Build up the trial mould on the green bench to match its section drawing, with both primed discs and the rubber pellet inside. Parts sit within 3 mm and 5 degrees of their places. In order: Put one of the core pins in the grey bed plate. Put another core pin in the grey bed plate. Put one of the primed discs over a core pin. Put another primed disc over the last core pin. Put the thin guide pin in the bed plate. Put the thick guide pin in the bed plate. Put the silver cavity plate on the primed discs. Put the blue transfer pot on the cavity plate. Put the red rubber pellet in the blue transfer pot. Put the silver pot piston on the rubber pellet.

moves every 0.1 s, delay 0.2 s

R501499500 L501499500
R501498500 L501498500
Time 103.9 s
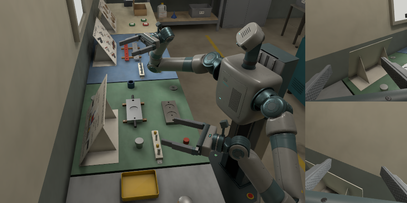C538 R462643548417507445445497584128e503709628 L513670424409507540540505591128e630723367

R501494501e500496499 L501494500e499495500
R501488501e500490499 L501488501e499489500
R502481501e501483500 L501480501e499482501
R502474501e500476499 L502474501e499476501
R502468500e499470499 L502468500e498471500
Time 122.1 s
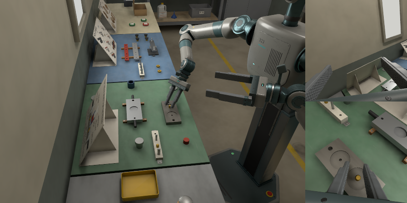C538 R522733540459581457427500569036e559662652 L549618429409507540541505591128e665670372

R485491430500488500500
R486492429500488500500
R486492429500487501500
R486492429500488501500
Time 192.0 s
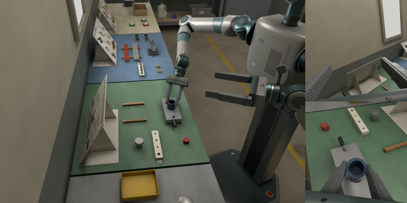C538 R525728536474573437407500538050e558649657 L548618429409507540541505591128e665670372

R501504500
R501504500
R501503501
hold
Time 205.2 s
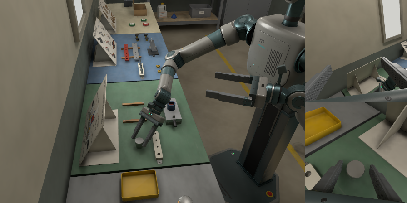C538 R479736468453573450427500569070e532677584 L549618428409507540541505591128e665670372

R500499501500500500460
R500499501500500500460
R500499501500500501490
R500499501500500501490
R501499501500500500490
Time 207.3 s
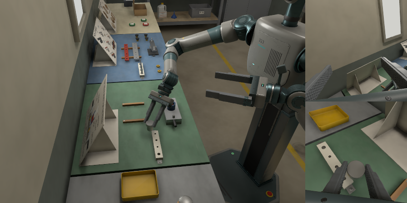C538 R495724492459573445419500559045e534669611 L549618429409507541541505591128e665670372

R543482561500490500500
R543483561500490500500
R542483561500491500500e533462562
R542484559500491500500e536459560
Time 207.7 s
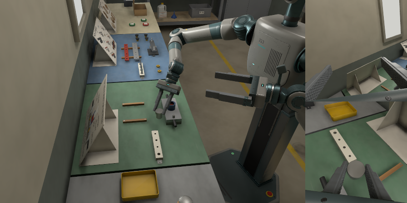C538 R508719511465573441414499551045e541661632 L549618429409507541541505591128e665670372

R540485556500491499500
R533490546500493499500
R525495535500495500500
R515498520500497500500
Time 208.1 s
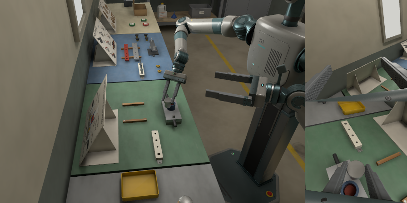C538 R520715530471573438409500542045e552649652 L548618429409507541541505591128e665670372

R508499510
hold
hold
hold
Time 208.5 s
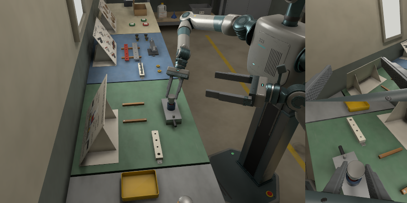C538 R525714536473573437408500539045e558643659 L548618429409507540541505591128e665670372

hold
hold
hold
R502498500
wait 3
R501499500499500500500
R501501500
R501503500
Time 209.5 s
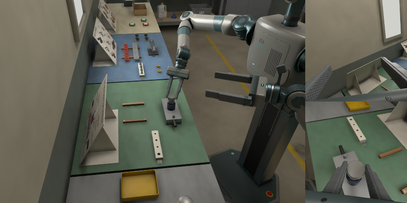C538 R525714536473573437408500539045e559643659 L548618429409507540541505591128e665670372

R502504500
R502504500
R502504500
R501504500
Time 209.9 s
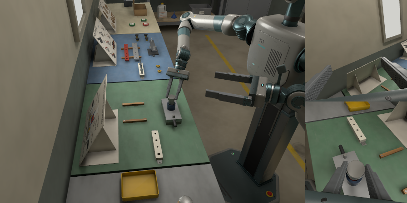C538 R525716536474573436408500539045e559644659 L548618429409507540541505591128e665670372

R501504500
R501504500
R502504500
R502504500
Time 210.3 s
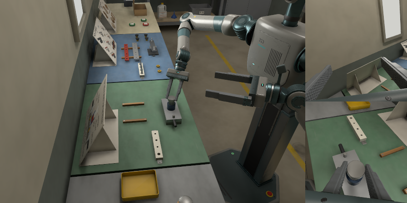C538 R525718536474573437408500539045e559644659 L548618429409507540541505591128e665670372

R502504500
R501503500
hold
R501500500
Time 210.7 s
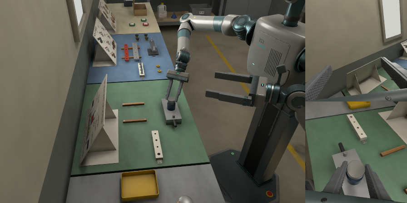C538 R525720536474573437408500539045e559645659 L548618429409507540541505591128e665670372

hold
hold
R501498500
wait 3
R501499500500500500513
hold
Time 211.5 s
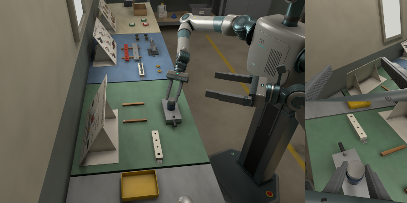C538 R525720536474573437408500539045e559646659 L548618429409507540541505591128e665670372

hold
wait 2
R501494500
R502487501500499501500
R502478505
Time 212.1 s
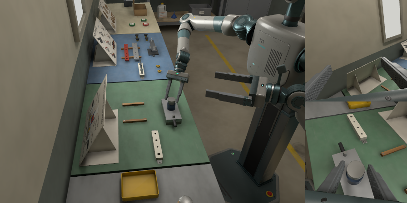C538 R525720536474573437408500539058e559646659 L548618429409507540541505591128e665670372

R503472512
R505468524
R506467536
R508467546
